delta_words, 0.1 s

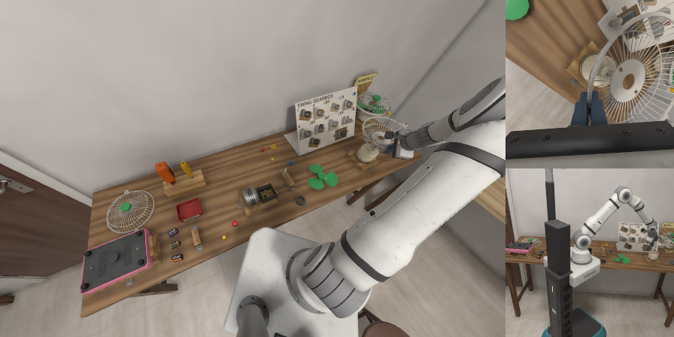R 612 583 501, 12 88 46, 21 -47 86, 4. Base. Head 17 56. Camera 795, 0 82 57, 100 0 0

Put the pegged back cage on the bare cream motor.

R right 1 down 11 tipaway 0 close 4 B500500500
